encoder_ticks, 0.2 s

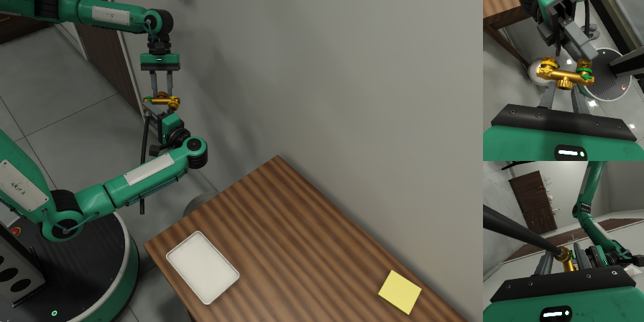R joints 5 10 4 85 106 -101 7, 475 -148 122, -12 99 11, 11 -10 99, 41. L joints 57 7 -71 73 -96 83 -69, 547 -113 124, -33 -39 -86, -79 61 3, 33. Torso joints 706. Camera 183 -947 891, 39 48 -78, 77 -63 0
2109,2157,2094,3014,3249,895,2132,41,2702,2126,1245,2877,956,2992,1263,33,706

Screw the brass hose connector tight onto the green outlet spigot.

2112,2122,2134,3015,3213,860,2142,41,2702,2127,1247,2877,957,2993,1262,17,705
